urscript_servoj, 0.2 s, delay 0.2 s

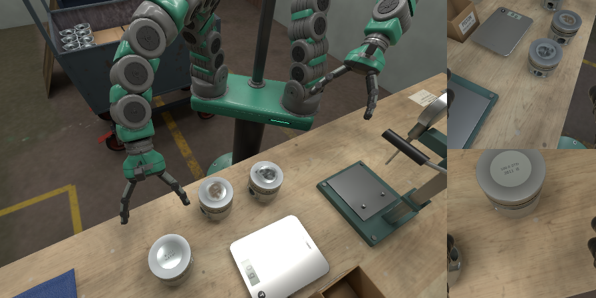R joints 19 8 -17 22 70 16 19, 743 -146 127, 50 30 -81, 52 -86 1, 126, tips 0 -75 146, 12 74 147, -12 74 147. L joints 48 -10 21 36 9 15 26, 397 257 276, 70 -31 -64, -41 -91 0, 126, tips 0 75 145, 12 -74 147, -12 -74 147. Camera 946 67 665, -62 -14 -77, -24 97 2
servoj([0.3365, 0.1355, -0.2889, 0.3903, 1.2172, 0.2816, 0.3386]) # right
rq_move(0) # right
set_thumb([0.000, -0.075, 0.146]) # right
set_index([0.012, 0.074, 0.147]) # right
set_middle([-0.012, 0.074, 0.147]) # right
servoj([0.8443, -0.1672, 0.3589, 0.6199, 0.1516, 0.2591, 0.4501]) # left
rq_move(0) # left
set_thumb([0.000, 0.075, 0.145]) # left
set_index([0.012, -0.074, 0.147]) # left
set_middle([-0.012, -0.074, 0.147]) # left

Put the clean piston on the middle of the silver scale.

servoj([0.3562, 0.1559, -0.3115, 0.3557, 1.1924, 0.2888, 0.4237]) # right
